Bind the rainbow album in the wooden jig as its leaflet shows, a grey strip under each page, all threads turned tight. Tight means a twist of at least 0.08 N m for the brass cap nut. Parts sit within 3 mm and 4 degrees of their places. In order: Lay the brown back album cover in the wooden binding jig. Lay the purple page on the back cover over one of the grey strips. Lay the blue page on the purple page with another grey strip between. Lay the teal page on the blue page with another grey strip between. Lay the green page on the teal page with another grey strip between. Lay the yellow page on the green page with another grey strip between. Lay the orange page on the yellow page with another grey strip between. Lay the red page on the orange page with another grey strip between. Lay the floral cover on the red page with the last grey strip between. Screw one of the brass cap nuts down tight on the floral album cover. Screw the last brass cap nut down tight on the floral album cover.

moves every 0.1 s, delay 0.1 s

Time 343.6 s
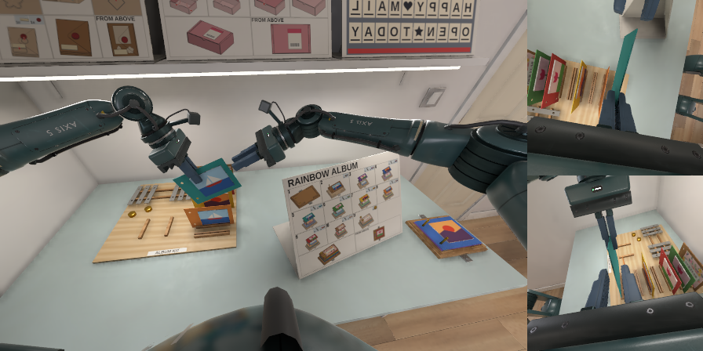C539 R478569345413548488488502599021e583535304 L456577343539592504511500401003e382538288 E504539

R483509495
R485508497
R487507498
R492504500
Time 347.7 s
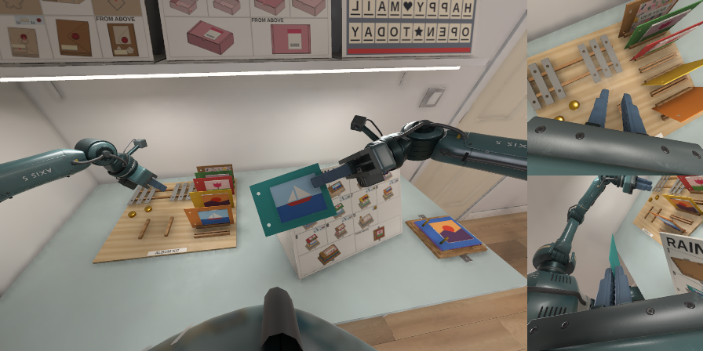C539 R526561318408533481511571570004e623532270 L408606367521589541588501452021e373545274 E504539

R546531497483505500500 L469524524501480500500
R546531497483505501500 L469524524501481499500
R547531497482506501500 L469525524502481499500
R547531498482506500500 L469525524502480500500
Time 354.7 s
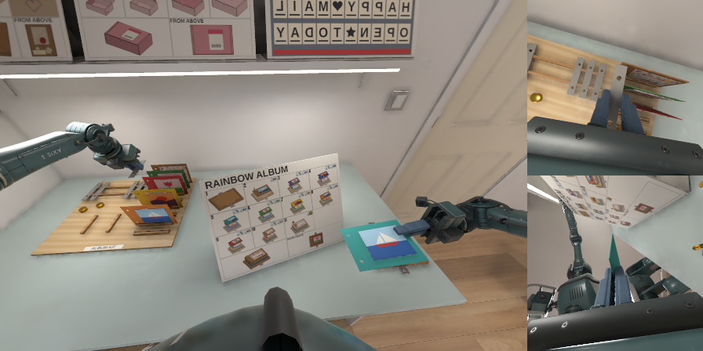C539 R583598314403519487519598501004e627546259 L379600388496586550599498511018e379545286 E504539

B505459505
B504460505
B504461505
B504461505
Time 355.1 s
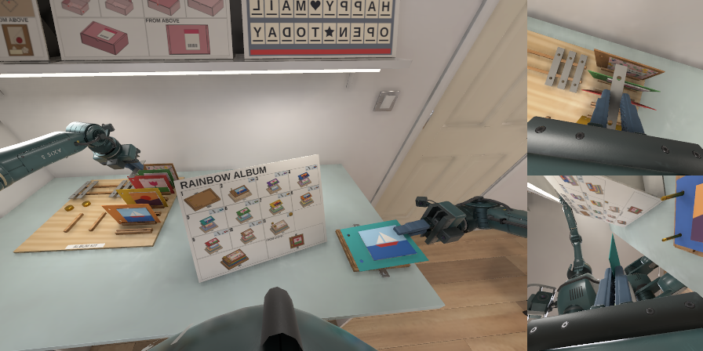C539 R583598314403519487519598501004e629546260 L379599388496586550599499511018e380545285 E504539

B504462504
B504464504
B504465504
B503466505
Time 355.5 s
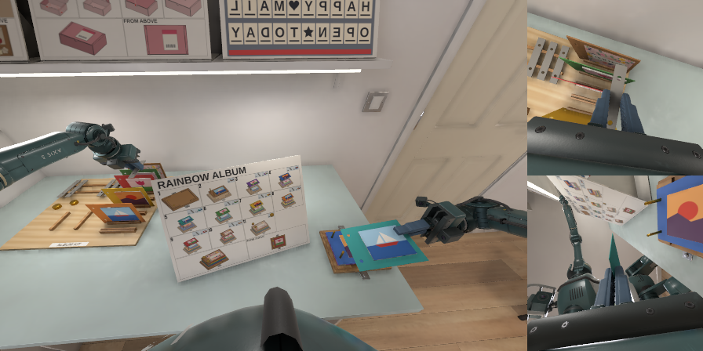C539 R583599314403519487519598501004e627546259 L379599388496586550599499511018e379545286 E504539

B503468504
B503470504
B503472503
B503474503
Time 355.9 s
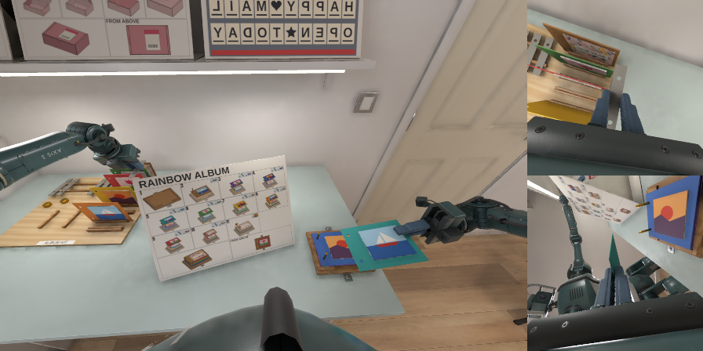C539 R583599314403519487519598501004e629546260 L379600388496586550599499511018e381545285 E504539

B503476503
B502478503
B502481503
B502483502
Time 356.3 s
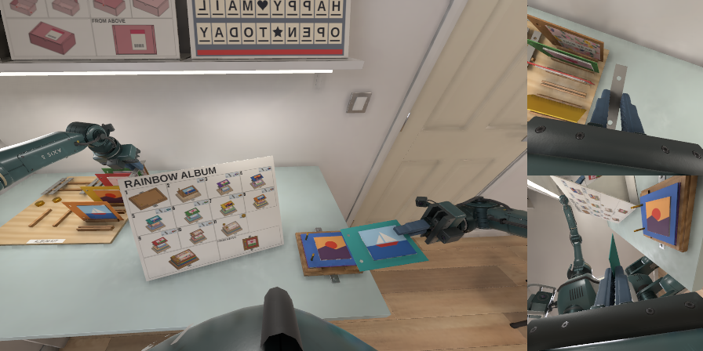C539 R583599314403519487519598501004e628546259 L379599388496586550599499511018e379545285 E504539

B501486502
B501489501
B501492501
B501495501
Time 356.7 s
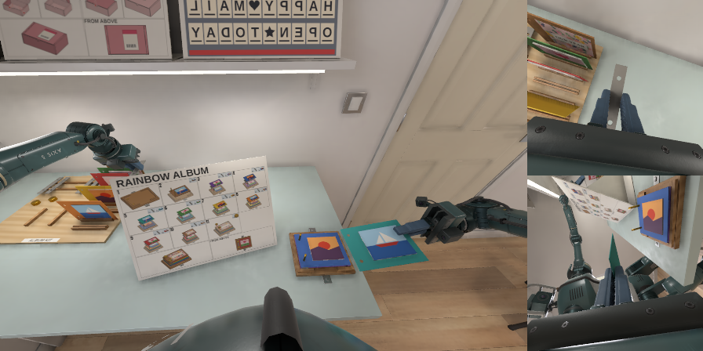C539 R583599314403519487519598501004e629546260 L379599388496586550599499511018e380545286 E504539

B500497500
hold
hold
hold
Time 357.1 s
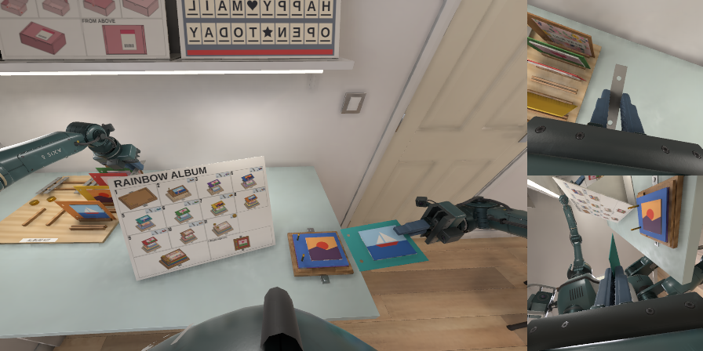C539 R583599314403519487519598501004e629546260 L379599388496586550599499511018e380545286 E504539

R500507507 L505494495
R501515515 L511486488
R502524525 L519475480
R503531531 L526467474
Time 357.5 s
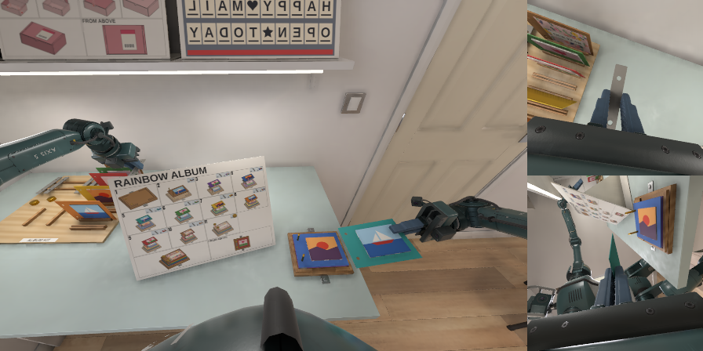C539 R583604320403519487519598500004e624551268 L383594383496586550599499511018e377543281 E504539

R502528528 L529463470499501500500
R501520520500500500500 L530463469
R501510511 L530463469499501500500
R500504504 L530462470
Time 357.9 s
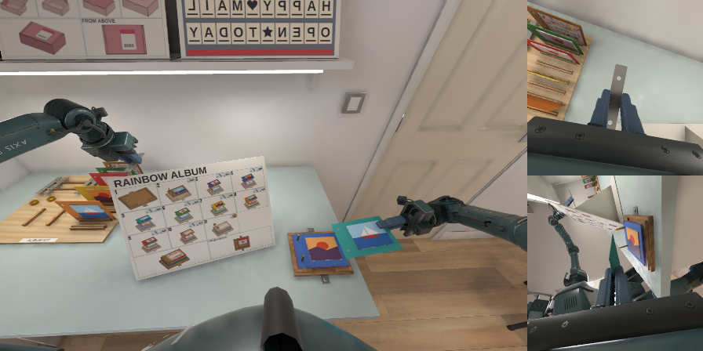C539 R584613329403518486519598501004e614561279 L396578371496586550599499510018e372539272 E504539

R500501501 L530462470
L530462470499501500500
L530463470
L530462470
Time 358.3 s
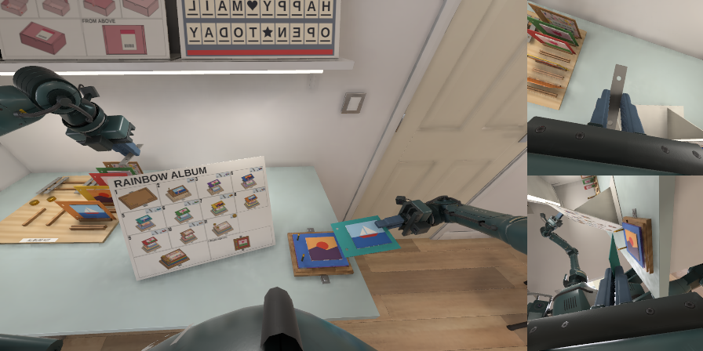C539 R584613329403519486519598501004e614561279 L408562358496586550600499509018e371535269 E504539

L530462470500501501500
L530463470e504486505
L531467471e506484508
L532472473499501500500e507484510
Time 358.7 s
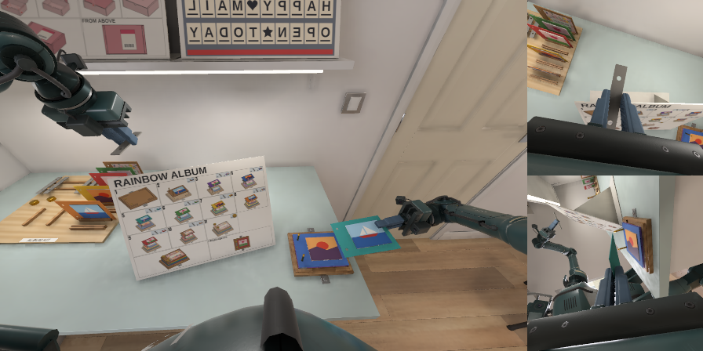C539 R584613329403519486519598501004e614561279 L421547345496586551600499509018e372530271 E504539

L535484477
L537497481
L540512486
L542523490
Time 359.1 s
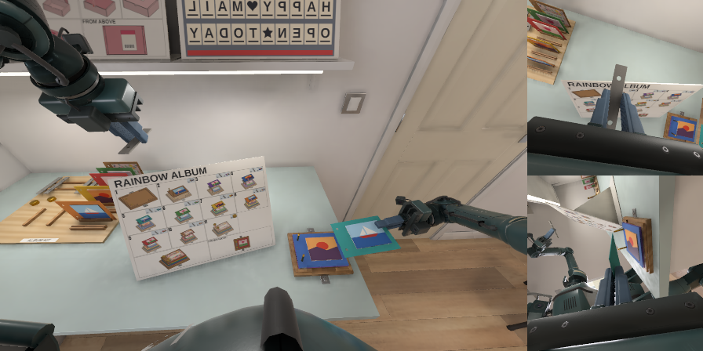C539 R584614329403519486519598501004e614561279 L437545336497586550600499508018e377526277 E504539

L543531492500501500500
L544534493
L544534493500501500500e525499530
L543534493e528498530
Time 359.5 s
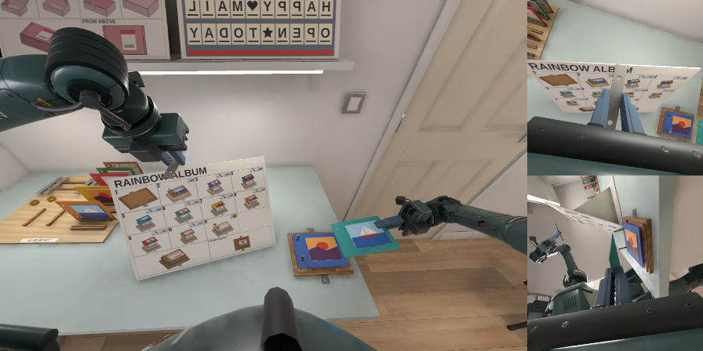C539 R584614329403519486519598501004e614561279 L456559333497587550600500507018e385526289 E504539

L543534493
L544534493500501500500
L544534493
L544534493
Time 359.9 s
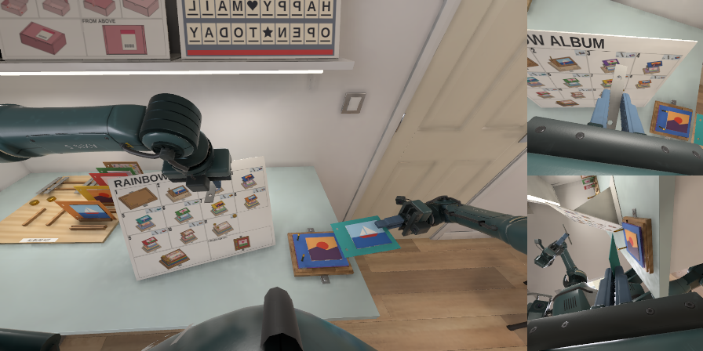C539 R584614329403519486519598501004e614561279 L475573330497587550600500506018e401528303 E504539

L544534493
L544534493500501500500
L544534493
L544534493e547517515
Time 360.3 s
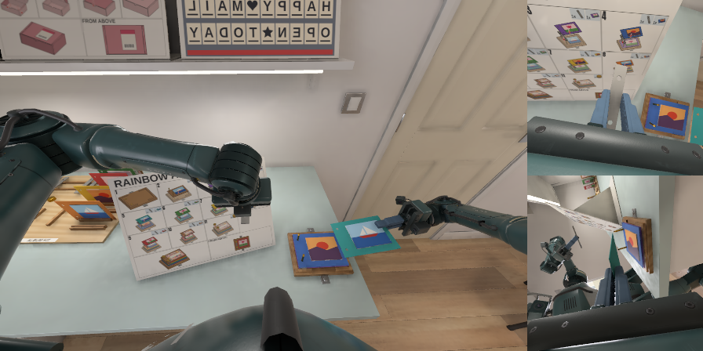C539 R584614329403519486519598501004e614561279 L494588327497587550600500505018e421535313 E504539

L544534493501501500500e549518511
L544534493e549519506
L543534493
L540533494
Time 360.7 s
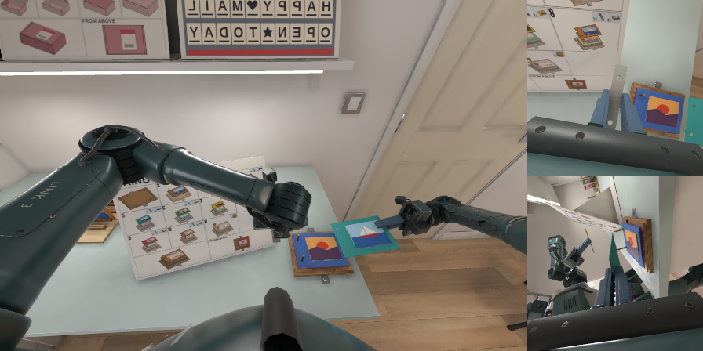C539 R584613329403519486519598501004e614561279 L512603324497586550600501505018e442543316 E504539

L534529495500501499500
L528526495
L518522497
L510519498
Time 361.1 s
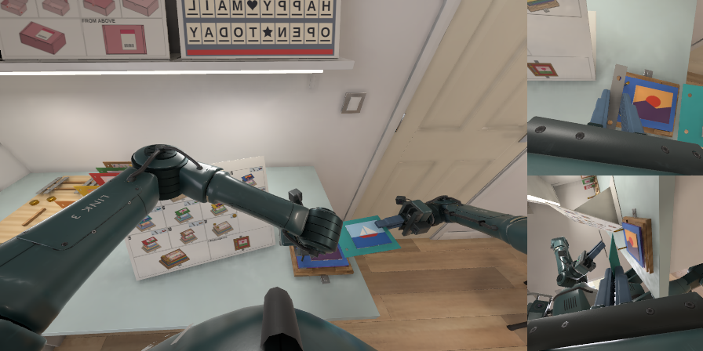C539 R584613329403519486519598501004e614561279 L524614322498586550600500504018e455551315 E504539

L505514500
L502510500
L500506500
L499503500
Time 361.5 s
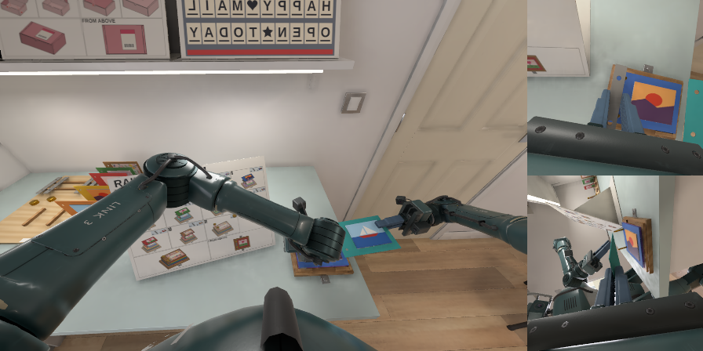C539 R584613329403519486519598501004e614561279 L526619322498586550600500504018e456554314 E504539

hold
hold
L500500500
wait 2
L503502501
L505504503
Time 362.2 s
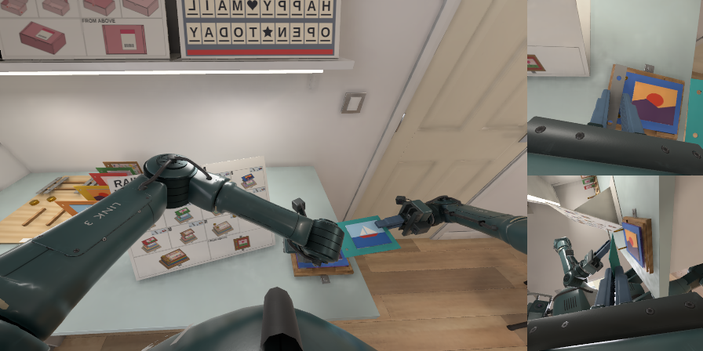C539 R584613329403519486519598501004e614561279 L526620322498586550600500504018e456554314 E504539

L508506505
L509508505
L507510503
L503511501
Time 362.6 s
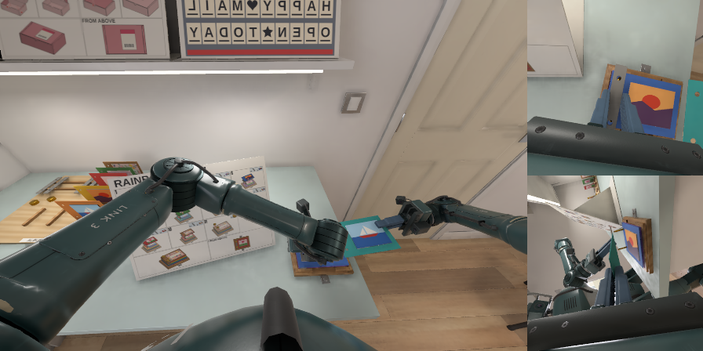C539 R584613329403519486519598501004e614561279 L529623324498586550600500504018e459556313 E504539

L501513500
L500516500
L500516500
L500514500
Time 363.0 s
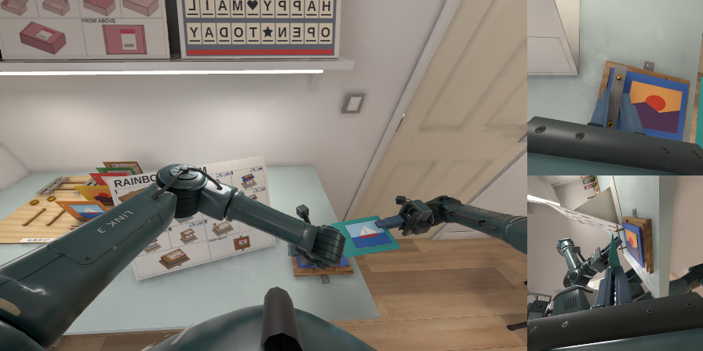C539 R584613329403519486519598501004e614561279 L529629324498586550600500504018e460559312 E504539

L500508500
hold
L500502500
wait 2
L500501500499500500510
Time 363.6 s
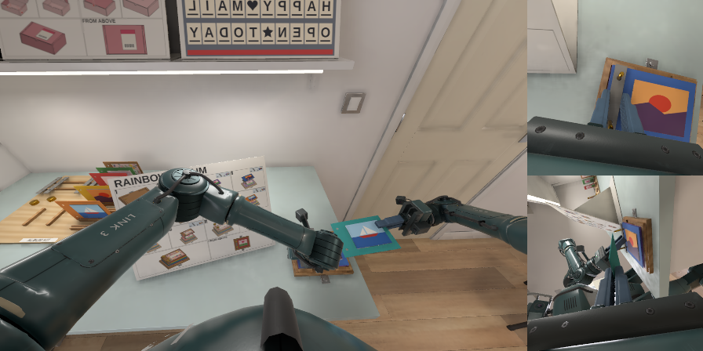C539 R584613329403519486519598501004e614561279 L529631324498586550600500504018e460561312 E504539

L500501500499500500506
hold
hold
L500498500
